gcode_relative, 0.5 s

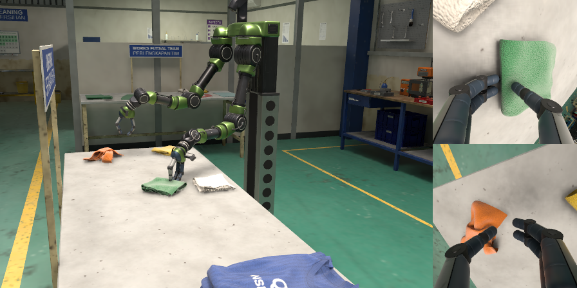R 733 -39 936, 14 0 -99, -97 17 -14, 26, tips 0 -22 145, 12 21 147, -12 21 147. L 588 560 829, 34 35 -87, 62 62 49, 21, tips 0 20 146, 12 -18 146, -12 -19 147. Base. Camera 999 2356 1441, -32 -92 -23, -95 32 1

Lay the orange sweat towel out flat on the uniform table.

T1 G91 G1 X0.0 Y0.0 Z0.0 A0.0 B0.0 C0.0 S25.7
T2 G91 G1 X-18.6 Y-17.0 Z3.9 A-6.2 B6.3 C-0.3 S20.9
